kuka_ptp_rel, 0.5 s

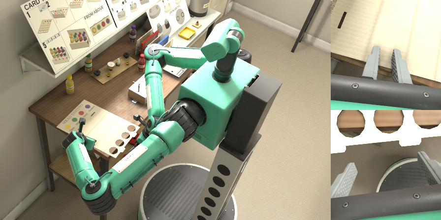R joints 78 -18 -113 110 -129 90 123, 292 189 -1, 41 9 -91, 20 -98 0, 98. L joints 29 80 -55 113 -67 43 -66, 464 329 17, 19 -66 -72, -97 -26 -2, 20. Torso joints 585. Base. Camera -319 1137 1459, 32 -61 -73, -81 -58 13

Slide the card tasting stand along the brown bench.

R: PTP_REL {A1 -0.30, A2 -0.03, A3 0.07, A4 -0.37, A5 -0.16, A6 0.05, A7 -0.33}
L: PTP_REL {A1 -0.08, A2 0.08, A3 0.00, A4 -0.01, A5 0.15, A6 -0.06, A7 -0.18}
L: GRIP(20.5)
